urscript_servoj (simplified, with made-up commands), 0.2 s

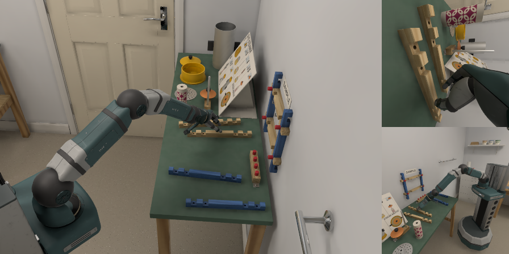R joints -4 61 71 -6 -58, 835 38 54, 50 -47 -73, 68 73 0, 17, tips 15 24 125, 15 69 125, 6 44 74. Torso joints 607. Base. Camera -111 -741 1095, 53 54 -65, 73 -69 2
servoj([-0.0753, 1.0573, 1.2407, -0.1059, -1.0068])
rq_move(209)
set_thumb([0.015, 0.024, 0.125])
set_index([0.015, 0.069, 0.125])
set_middle([0.006, 0.044, 0.074])
set_torso([0.607])
set_base([0.000, 0.000, 0.0000])

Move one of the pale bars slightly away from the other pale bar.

servoj([-0.0742, 1.0664, 1.2379, -0.1123, -1.0064])
set_thumb([0.015, 0.024, 0.124])
set_base([0.000, 0.000, -0.0001])
